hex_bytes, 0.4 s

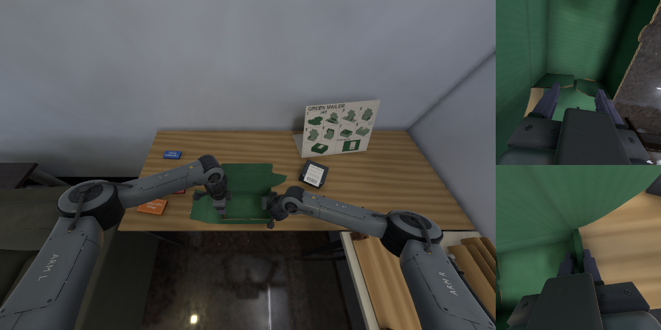R 107 771 299, -2 86 51, 100 2 1, 22. L -115 743 264, 1 100 0, 2 0 -100, 69. Base. Head 0 57. Camera 828, 0 84 54, 100 0 0

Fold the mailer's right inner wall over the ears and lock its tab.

7FE8148057DE7FF809CB980080080080080080042F800800800800800
